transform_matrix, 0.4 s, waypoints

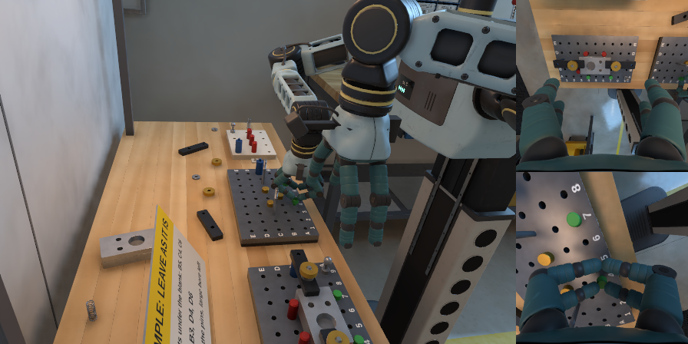R 337 -33 33, -5 -13 -99, -93 36 0, 0, tips 19 -8 108, 19 7 108, -19 11 109, -19 -11 109. L 401 301 251, 0 0 -100, 0 -100 0, 112, tips 19 66 131, 19 -66 131, -19 -66 131, -19 66 131. Base. Camera 605 666 516, -20 -84 -50, -98 18 9
right matrix: -0.361 -0.931 -0.051 0.337 -0.922 0.365 -0.129 -0.033 0.138 0.001 -0.990 0.033; gripper: 0.000; thumb: 0.019 -0.008 0.108; index: 0.019 0.007 0.108; middle: -0.019 0.011 0.109; ring: -0.019 -0.011 0.109
left matrix: 1.000 0.001 -0.002 0.401 0.001 -1.000 -0.001 0.301 -0.002 0.001 -1.000 0.251; gripper: 0.112; thumb: 0.019 0.066 0.131; index: 0.019 -0.066 0.131; middle: -0.019 -0.066 0.131; ring: -0.019 0.066 0.131
base: 0.000 0.000 0.000

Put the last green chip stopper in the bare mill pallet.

right matrix: -0.360 -0.931 -0.052 0.337 -0.923 0.364 -0.125 -0.033 0.136 0.003 -0.991 0.027; thumb: 0.019 -0.005 0.106; index: 0.019 0.002 0.105; middle: -0.019 0.004 0.104; ring: -0.019 -0.004 0.104
left matrix: 1.000 0.001 -0.002 0.402 0.001 -1.000 0.000 0.301 -0.002 0.000 -1.000 0.251
base: 0.000 0.000 0.001
